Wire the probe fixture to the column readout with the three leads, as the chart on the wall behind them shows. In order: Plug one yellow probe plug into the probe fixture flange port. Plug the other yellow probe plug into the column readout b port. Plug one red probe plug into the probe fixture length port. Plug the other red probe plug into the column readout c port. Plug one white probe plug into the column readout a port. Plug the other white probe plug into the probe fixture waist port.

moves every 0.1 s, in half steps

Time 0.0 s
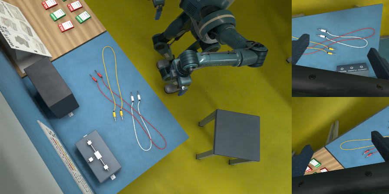C571 R540762455500600500525500403110e534720529 L565761358499600500525500403110e637720374

hold
B501502501
B505506503
B511511505
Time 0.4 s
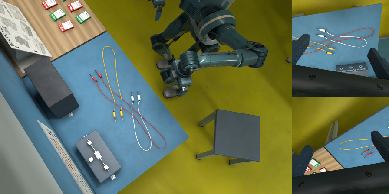C571 R540762453500600500525500403110e533720527 L565760356499600499526500403110e637720373

B517517508
B522523511
B526527513
B530531515
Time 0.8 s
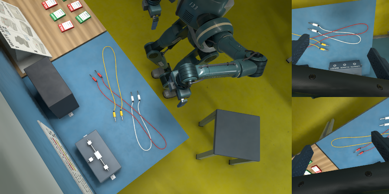C571 R534762438500600500528500404110e526720514 L562761342499600499529500404110e634720362

B532534517
B534537518
B535538518
B536538518
